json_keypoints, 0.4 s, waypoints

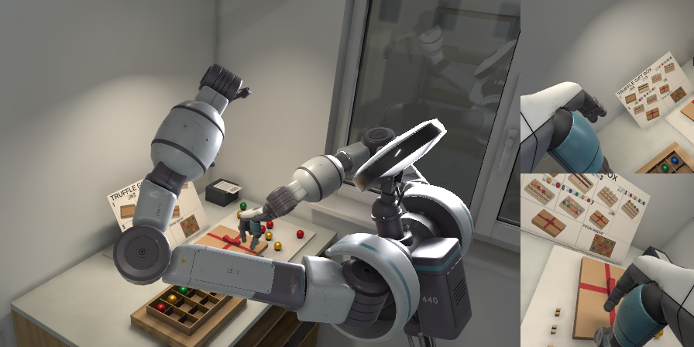R 665 -150 973, 4 3 -100, 97 -23 3, 16, tips 22 33 154, 23 83 155, 9 54 92. L 620 191 1435, 0 0 -100, -100 0 0, 119, tips 21 14 152, 30 -130 154, 6 -130 154. Base. Camera -295 1077 1971, 55 -72 -42, -77 -63 7
{"right": {"points": [659.7, -153.5, 1093.2, 647.4, -146.1, 972.7, 682.1, -154.2, 974.0], "thumb": [21.6, 32.6, 153.8], "index": [23.3, 83.2, 155.1], "middle": [8.8, 54.2, 92.5]}, "left": {"points": [620.2, 191.1, 1555.0, 550.7, 191.3, 1435.1, 689.7, 191.1, 1435.0], "thumb": [21.5, 13.6, 151.9], "index": [29.9, -129.6, 153.6], "middle": [5.8, -130.1, 154.5]}, "base": [0.0, 0.0, 0.000]}

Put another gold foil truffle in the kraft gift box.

{"right": {"points": [645.0, -319.7, 1067.5, 630.8, -312.3, 947.2, 666.9, -312.2, 948.4], "thumb": [21.7, 32.7, 153.9], "middle": [8.8, 54.0, 92.5]}, "left": {"points": [620.3, 191.5, 1554.9, 550.6, 191.7, 1435.0, 689.6, 191.6, 1434.8]}}
